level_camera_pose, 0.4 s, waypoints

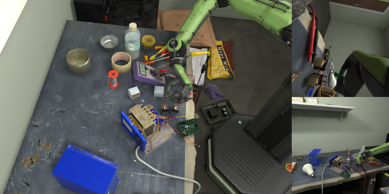R 149 897 570, -54 38 -75, 77 -14 -62, 0, tips 17 35 106, 19 56 108, 6 44 66, -9 34 99. Camera 1737, 5 84 55, 100 -5 0
R537724392446538425577486438000t500500500i500500500m500500500r500500500

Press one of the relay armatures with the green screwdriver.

R538725393446538425577486437000t501502499i501497498
